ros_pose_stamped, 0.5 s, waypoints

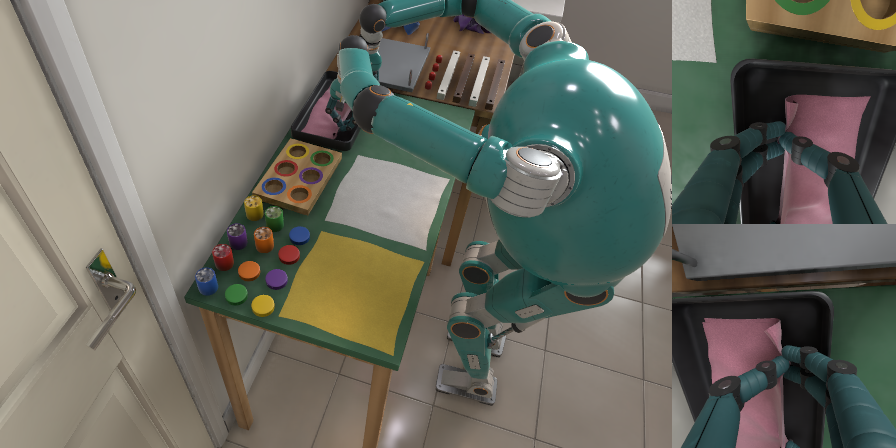R 547 -287 33, 11 1 -99, -99 -1 -11, 0, tips 0 -3 142, 12 5 144, -12 5 144. L 550 -133 30, 10 0 -99, 99 0 10, 0, tips 0 4 142, 12 -6 144, -12 -6 144. Base. Camera 181 1010 1009, 21 -62 -76, -94 -33 1
right_pose: {position: {x: 0.5471, y: -0.2871, z: 0.0330}, orientation: {x: -0.709, y: 0.703, z: -0.036, w: 0.040}}
right_gripper: {position: 0.0000}
right_thumb: {thumb_x: 0.0000, thumb_y: -0.0031, thumb_z: 0.1416}
right_index: {index_x: 0.0115, index_y: 0.0054, index_z: 0.1442}
right_middle: {middle_x: -0.0115, middle_y: 0.0053, middle_z: 0.1440}
left_pose: {position: {x: 0.5500, y: -0.1330, z: 0.0304}, orientation: {x: 0.705, y: 0.708, z: 0.036, w: 0.037}}
left_gripper: {position: 0.0000}
left_thumb: {thumb_x: 0.0000, thumb_y: 0.0039, thumb_z: 0.1420}
left_index: {index_x: 0.0115, index_y: -0.0063, index_z: 0.1445}
left_middle: {middle_x: -0.0115, middle_y: -0.0056, middle_z: 0.1443}
base: {forward: 0.0000, left: 0.0000, turn_left: 0.000}

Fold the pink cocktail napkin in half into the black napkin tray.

right_pose: {position: {x: 0.5434, y: -0.2877, z: 0.0296}, orientation: {x: -0.709, y: 0.704, z: -0.025, w: 0.030}}
right_thumb: {thumb_x: 0.0000, thumb_y: 0.0193, thumb_z: 0.1266}
right_index: {index_x: 0.0115, index_y: -0.0139, index_z: 0.1337}
right_middle: {middle_x: -0.0115, middle_y: -0.0131, middle_z: 0.1341}
left_pose: {position: {x: 0.5468, y: -0.1330, z: 0.0272}, orientation: {x: 0.706, y: 0.707, z: 0.025, w: 0.026}}
left_thumb: {thumb_x: 0.0000, thumb_y: -0.0191, thumb_z: 0.1262}
left_index: {index_x: 0.0115, index_y: 0.0135, index_z: 0.1337}
left_middle: {middle_x: -0.0115, middle_y: 0.0132, middle_z: 0.1338}
base: {forward: 0.0000, left: 0.0001, turn_left: 0.000}
